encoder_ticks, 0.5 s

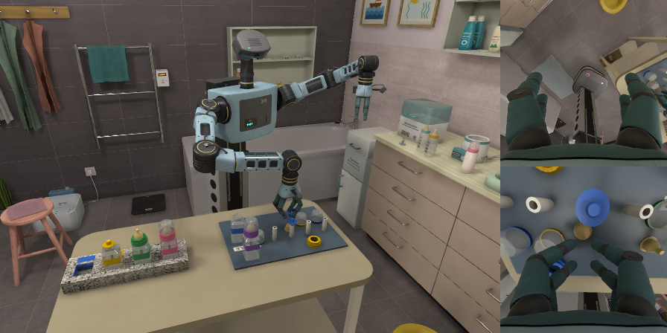R joints 67 40 -82 99 -108 87 -10, 465 -149 75, -1 -1 -100, -36 -93 1, 20, tips 19 -18 131, 19 18 131, -19 18 131, -19 -18 131. L joints 130 70 -106 99 -73 110 -29, 428 366 369, 0 0 -100, 52 -86 0, 112, tips 19 66 131, 19 -66 131, -19 -66 131, -19 66 131. Torso joints 720. Base. Camera 1149 -941 757, -68 60 -42, 66 75 0
2814,2505,1119,3178,817,3037,1931,20,19,-18,131,19,18,131,-19,18,131,-19,-18,131,3528,2844,848,3177,1218,3296,1723,112,19,66,131,19,-66,131,-19,-66,131,-19,66,131,720,0,0,2048

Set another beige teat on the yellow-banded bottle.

2805,2504,1114,3171,808,3019,1921,20,19,-18,131,19,18,131,-19,19,131,-19,-19,131,3528,2844,847,3176,1219,3296,1722,112,19,66,131,19,-66,131,-19,-66,131,-19,66,131,720,0,0,2048
